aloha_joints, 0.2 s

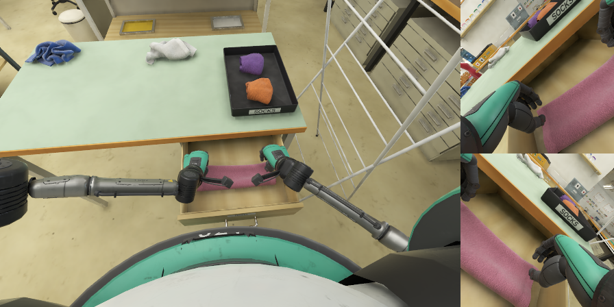R joints -6 38 -34 107 -10 -41 50, 397 -172 734, 16 2 -99, 98 12 16, 21, tips 15 29 124, 21 64 125, 4 65 125, -13 65 122, -27 67 109. L joints 54 33 -109 101 -7 -64 104, 398 53 733, 16 -1 -99, -98 11 -16, 20, tips 15 -30 124, 21 -65 125, 4 -64 125, -13 -65 122, -27 -67 109. Torso joints 328. Base. Head -6 57. Camera 89 -7 1367, 50 -5 -87, -10 -99 1
[0.948, 0.582, -1.905, 1.760, -0.126, -1.110, 1.817, 0.21, 0.015, -0.030, 0.124, 0.021, -0.065, 0.125, 0.004, -0.064, 0.125, -0.013, -0.065, 0.122, -0.027, -0.067, 0.109, -0.111, 0.655, -0.590, 1.864, -0.167, -0.709, 0.871, 0.21, 0.015, 0.029, 0.124, 0.021, 0.064, 0.125, 0.004, 0.065, 0.125, -0.013, 0.065, 0.122, -0.027, 0.067, 0.109, 0.328, 0.000, 0.000, 0.000, -0.101, 1.001]

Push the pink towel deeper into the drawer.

[0.925, 0.598, -1.934, 1.823, -0.184, -1.171, 1.851, 0.21, 0.015, -0.030, 0.124, 0.020, -0.065, 0.125, 0.004, -0.064, 0.125, -0.013, -0.064, 0.122, -0.027, -0.067, 0.109, -0.202, 0.678, -0.568, 1.928, -0.247, -0.697, 0.929, 0.22, 0.015, 0.029, 0.124, 0.021, 0.064, 0.125, 0.004, 0.065, 0.125, -0.013, 0.065, 0.122, -0.027, 0.067, 0.109, 0.327, 0.000, 0.000, 0.000, -0.102, 1.001]
